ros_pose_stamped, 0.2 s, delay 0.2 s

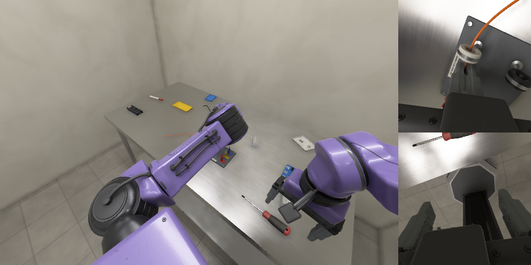R 358 24 267, 0 0 -100, 0 -100 0, 94. L 508 431 53, -34 -8 -94, 88 33 -35, 4. Base. Camera 104 65 653, 48 57 -67, 77 -64 0
right_pose: {position: {x: 0.3582, y: 0.0237, z: 0.2673}, orientation: {x: 1.000, y: 0.000, z: 0.000, w: 0.000}}
right_gripper: {position: 0.0940}
left_pose: {position: {x: 0.5081, y: 0.4315, z: 0.0533}, orientation: {x: -0.564, y: -0.806, z: 0.135, w: 0.118}}
left_gripper: {position: 0.0039}
base: {forward: 0.0000, left: 0.0000, turn_left: 0.000}

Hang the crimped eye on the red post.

right_pose: {position: {x: 0.3579, y: 0.0234, z: 0.2675}, orientation: {x: 1.000, y: 0.000, z: 0.000, w: 0.000}}
left_pose: {position: {x: 0.5064, y: 0.4093, z: 0.0667}, orientation: {x: -0.626, y: -0.779, z: 0.046, w: 0.013}}
left_gripper: {position: 0.0000}
